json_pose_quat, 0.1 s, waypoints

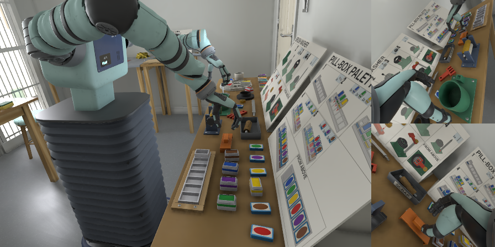R 521 -120 71, 0 0 -100, 100 1 0, 30, tips 13 18 104, 17 61 105, 4 61 106. L 459 206 122, 0 -1 -100, -87 49 0, 70, tips 12 2 104, 18 -81 106, 4 -80 105. Base. Camera 586 -771 386, -26 87 -42, 97 24 -11
{"right": {"position": [0.521, -0.120, 0.071], "rotation": [0.000, -0.705, -0.710, 0.002], "gripper": 0.030, "thumb": [0.013, 0.018, 0.104], "index": [0.017, 0.061, 0.105], "middle": [0.004, 0.061, 0.106]}, "left": {"position": [0.459, 0.206, 0.122], "rotation": [0.002, 0.503, -0.865, 0.003], "gripper": 0.070, "thumb": [0.012, 0.002, 0.104], "index": [0.018, -0.081, 0.106], "middle": [0.004, -0.080, 0.105]}, "base": [0.000, 0.000, 0.000]}

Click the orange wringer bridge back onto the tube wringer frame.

{"right": {"thumb": [0.012, 0.018, 0.104], "index": [0.018, 0.060, 0.105], "middle": [0.003, 0.062, 0.106]}, "left": {"rotation": [0.002, 0.506, -0.862, 0.001], "index": [0.018, -0.080, 0.106]}, "base": [0.000, 0.001, 0.001]}
